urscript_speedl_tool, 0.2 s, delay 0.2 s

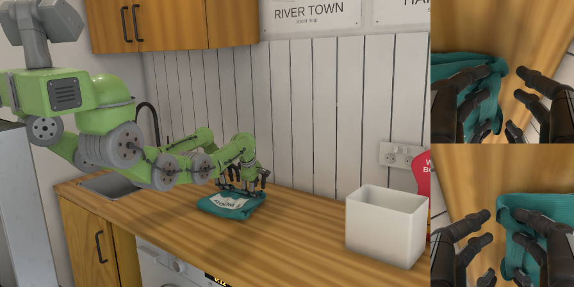R 121 612 1475, 20 89 40, -58 44 -68, 29, tips 18 -23 147, 18 22 147, -18 21 146, -18 -21 146. L 24 610 1555, 39 89 22, 55 -42 73, 34, tips 18 25 147, 18 -25 147, -18 -24 147, -18 25 147. Base. Camera 1567, -2 27 96, 100 8 0

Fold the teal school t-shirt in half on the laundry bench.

speedl(in_tool([-0.003, -0.016, -0.040, 0.00, 0.00, 0.00]), a=5) # right
rq_move(186) # right
set_thumb([0.000, 0.000, 0.000]) # right
set_index([0.000, 0.000, 0.000]) # right
set_middle([0.000, 0.000, 0.000]) # right
set_ring([0.000, 0.000, 0.000]) # right
speedl(in_tool([-0.003, 0.019, -0.036, -0.03, -0.04, -0.01]), a=5) # left
rq_move(186) # left
set_thumb([0.000, 0.000, 0.000]) # left
set_index([0.000, 0.000, 0.000]) # left
set_middle([0.000, 0.000, 0.000]) # left
set_ring([0.000, 0.000, 0.000]) # left
set_base([0.000, 0.000, 0.00])
